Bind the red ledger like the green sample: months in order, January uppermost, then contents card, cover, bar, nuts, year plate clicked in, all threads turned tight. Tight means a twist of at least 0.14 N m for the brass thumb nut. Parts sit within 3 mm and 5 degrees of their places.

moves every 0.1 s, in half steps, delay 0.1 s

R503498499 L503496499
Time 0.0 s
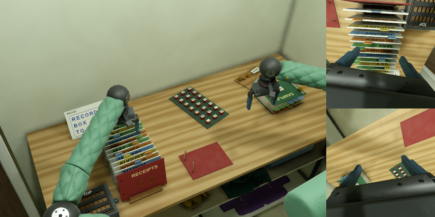C544 R611779543500600500404500473110e732744509 L458783504500600500404500473110e425747383

B502500504
B507499515
R501498498 L501498498 B513498530
B519498544
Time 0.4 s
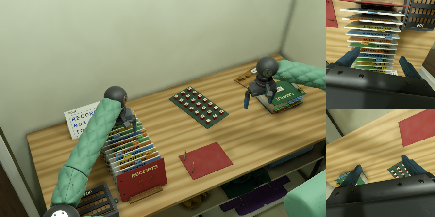C544 R603779544500600500405500469110e724744517 L452783499500600500405500469110e424747377

B524497556
B528497564
B531497572
B531498572
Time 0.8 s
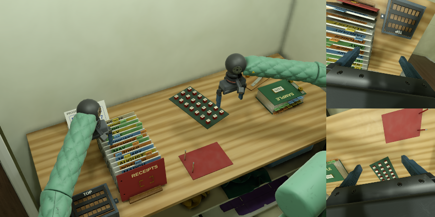C544 R566780550500600500412500452110e691744545 L426783478500600500412500452110e421747352

B531497570
B529497566
B524498557
B519499545
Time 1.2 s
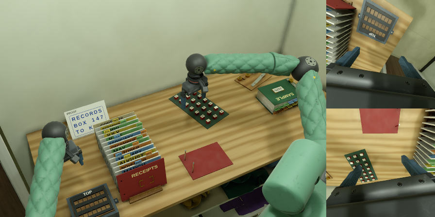C544 R528780548501600500423500436110e652744567 L404783450500600500423500436110e423747326

B514499532
B507499517
hold
hold
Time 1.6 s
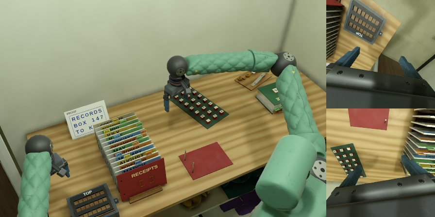C544 R516779546500600500427500432110e639744572 L398783441500600500427500432110e425747318

hold
hold
hold
hold
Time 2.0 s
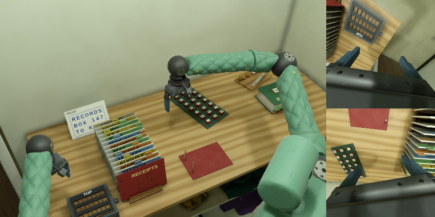C544 R516779546500600500427500432110e638744572 L398783441500600500427500432110e425747318

hold
hold
hold
hold
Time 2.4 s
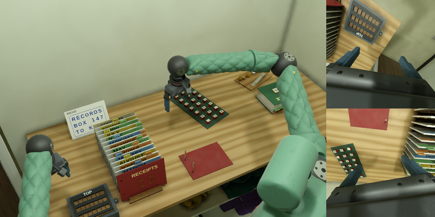C544 R516779546500600500427500432110e639744572 L398783441500600500427500432110e425747318

hold
L501498503
L499498506503502503500
L495500513504506506500
L488500517508508508500
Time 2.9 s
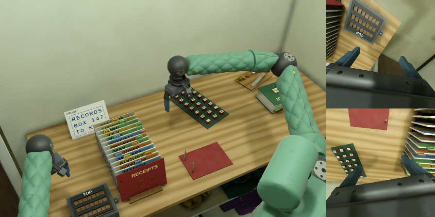C544 R516779546500600500427500432110e639744572 L398783442499600501426500432110e425747319

L484502523509510508500e495500517
L479502530510512513500e496492520
L475502537513514516500e494494524
L471502542514516519500e494498525
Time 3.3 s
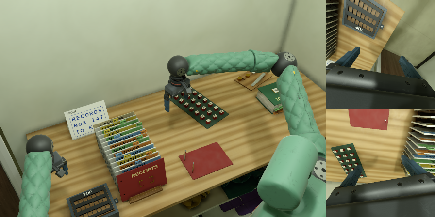C544 R516779546500600500427500432110e639744572 L393785447492599508421498439110e424746320

L465502546515520521500e493500527
L463500552516524524500e494500525
L459498556518528529500e494500525
L457494560517530531500e493500527
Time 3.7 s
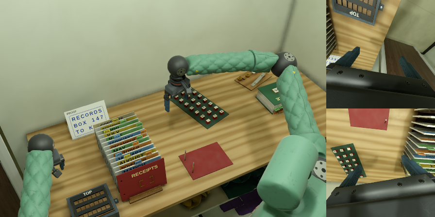C544 R516779546500600500427500432110e639744572 L385786458479595521413491451110e424746323

L457488564517532536500e492502529
L458484569518536540500e492498534
L459480572516538544500e493500532
L462474575515542547500e492500534
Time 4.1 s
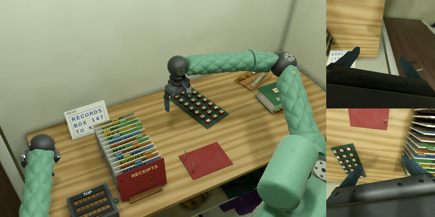C544 R516779546500600500427500432110e639744572 L375784472462584539408472471110e423746327

L467470577513544551500e492502534
L475466579511548555500e492498538
L484464578510548559500e493500536
L492460579508550562500e492502538
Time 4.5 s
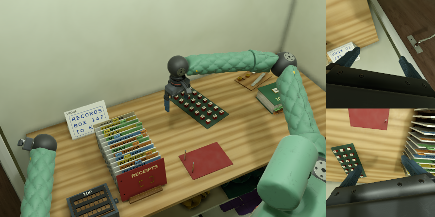C544 R516779546500600500427500432110e639744572 L368779488451563560419441497110e422745331

L505458580507554566500e492502538
L519460578506554568500e492504538
L531464574505554570500e494500541
L545468569504554571500e494502541
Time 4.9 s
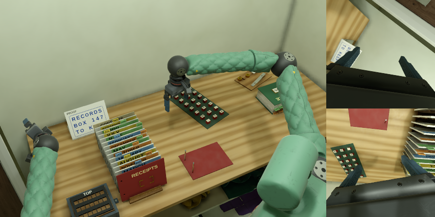C544 R516779546500600500427500432110e639744572 L370771505455537581458411518110e421745337

L557472566503558575500e494504541
L565484556504558573500e494506541
L567492548505554570500
L562502537506552563500
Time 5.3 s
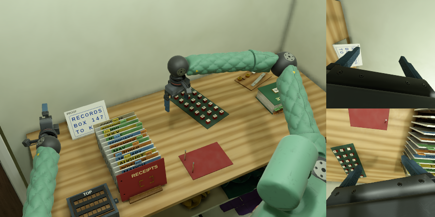C544 R516779546500600500427500432110e639743572 L381767518477517596518404521110e421745342

L552510526506550557500
L543514516509548551500e494510545
L538524508509544545500e494514545
L539528501507544544500
